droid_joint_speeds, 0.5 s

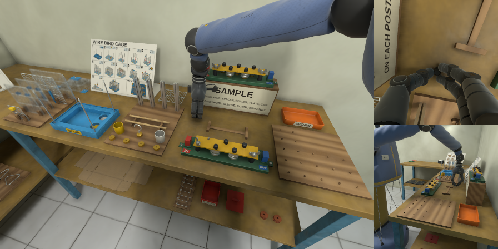R joints 111 -5 -117 79 -65 26 -20, 786 221 14, 0 1 -100, -97 -26 0, 6, tips 0 -16 177, 15 15 178, -15 12 179. Torso joints 582. Camera 135 29 545, 69 27 -67, 36 -93 0

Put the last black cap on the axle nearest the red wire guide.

[0.11, 0.02, 0.05, 0.05, -0.06, 0.08, -0.08, 1.00, 0.000, 0.006, -0.003, 0.000, -0.005, -0.003, 0.000, -0.005, -0.001, 0.000]
